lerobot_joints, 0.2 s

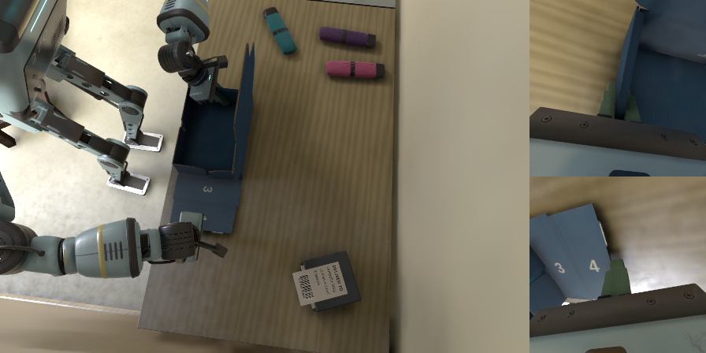R joints 102 56 -87 78 96 -73 15, 552 -377 20, -2 24 -97, 7 -97 -24, 0. L joints 97 16 -91 101 38 -88 91, 525 22 23, 48 4 -88, 9 -100 0, 9. Torso joints 369. Base. Camera 757 -501 986, -7 31 -95, 98 21 0
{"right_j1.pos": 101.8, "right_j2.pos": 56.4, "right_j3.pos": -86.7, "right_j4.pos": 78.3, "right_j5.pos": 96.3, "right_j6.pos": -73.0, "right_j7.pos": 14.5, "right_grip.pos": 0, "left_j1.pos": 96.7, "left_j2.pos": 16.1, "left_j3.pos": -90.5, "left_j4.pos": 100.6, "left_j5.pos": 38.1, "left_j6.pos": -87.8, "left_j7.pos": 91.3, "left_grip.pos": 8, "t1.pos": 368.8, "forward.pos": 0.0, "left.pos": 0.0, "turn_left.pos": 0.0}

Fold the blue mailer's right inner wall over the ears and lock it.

{"right_j1.pos": 98.7, "right_j2.pos": 56.8, "right_j3.pos": -82.4, "right_j4.pos": 73.9, "right_j5.pos": 106.5, "right_j6.pos": -73.1, "right_j7.pos": 6.4, "right_grip.pos": 0, "left_j1.pos": 96.4, "left_j2.pos": 15.9, "left_j3.pos": -91.4, "left_j4.pos": 100.4, "left_j5.pos": 36.2, "left_j6.pos": -87.5, "left_j7.pos": 92.1, "left_grip.pos": 6, "t1.pos": 368.5, "forward.pos": -0.2, "left.pos": -0.1, "turn_left.pos": 0.0}
